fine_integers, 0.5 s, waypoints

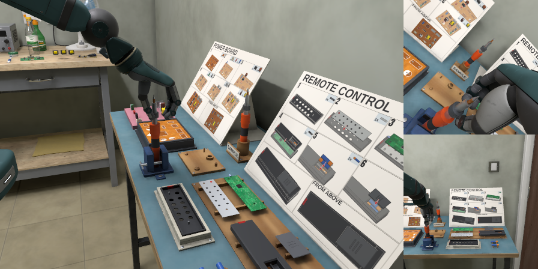R 523 168 164, 3 1 -100, 95 31 3, 21, tips 15 29 124, 24 65 125, 6 65 125. Base. Camera 614 -568 431, 2 92 -40, 100 -1 2
52347,16754,16396,18375,25262,439,2072,1515,2938,12425,2369,6532,12500,610,6488,12505,0,0,0

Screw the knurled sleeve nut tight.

49953,17513,16422,17937,25530,384,2164,1511,2865,12435,2364,6506,12497,612,6449,12502,4,0,6
